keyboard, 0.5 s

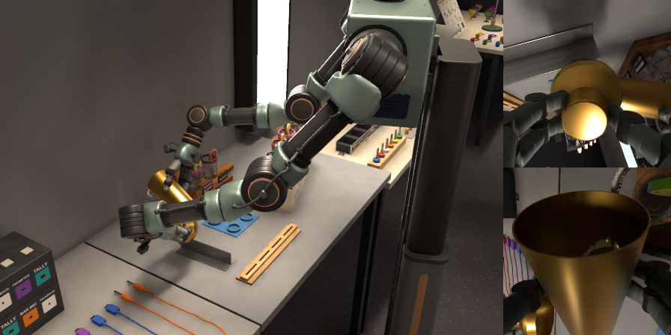R -235 842 1386, -34 75 -56, 28 65 70, 63, tips 0 -41 145, 12 40 146, -12 39 146. L -199 837 1193, 27 59 76, -78 -32 53, 30, tips 0 23 145, 12 -24 147, -12 -23 147. Base. Camera 970, 0 48 88, 100 0 0

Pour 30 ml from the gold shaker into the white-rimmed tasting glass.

R> f1 x15 L> x15
